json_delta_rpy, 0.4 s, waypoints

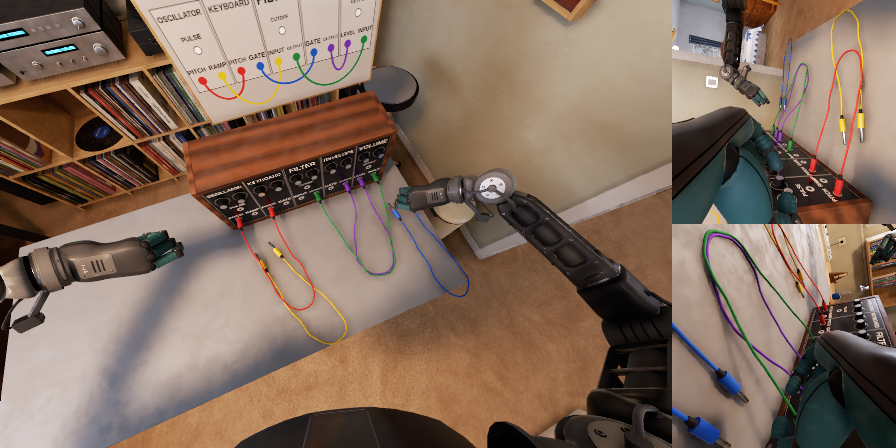R 517 -236 938, 59 17 -79, -28 96 0, 14, tips 17 26 106, 18 67 108, 6 43 74, -10 40 66. L 381 329 1078, 65 -10 -75, 14 99 -1, 14, tips 17 -27 107, 17 -67 108, 6 -43 75, -10 -40 66. Base. Head -5 68. Camera 217 -5 1516, 37 -3 -93, -8 -100 0

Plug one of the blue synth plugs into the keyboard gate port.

{"right": {"position": {"x": -2.2, "y": -35.0, "z": -13.9}, "thumb": {"thumb_x": -0.1, "thumb_y": -0.2, "thumb_z": 0.0}, "index": {"index_x": 0.2, "index_y": 0.7, "index_z": -0.4}, "middle": {"middle_x": 0.0, "middle_y": -0.1, "middle_z": 0.0}, "ring": {"ring_x": 0.0, "ring_y": -0.5, "ring_z": -0.8}}, "left": {"position": {"x": 0.0, "y": 0.5, "z": -0.6}, "rotation": {"roll": 0.1, "pitch": 0.0, "yaw": 0.0}, "thumb": {"thumb_x": 0.1, "thumb_y": 0.4, "thumb_z": 0.1}, "index": {"index_x": -0.7, "index_y": 0.7, "index_z": -0.2}, "middle": {"middle_x": 0.3, "middle_y": 0.2, "middle_z": -0.1}, "ring": {"ring_x": 0.0, "ring_y": 0.0, "ring_z": -0.7}}}
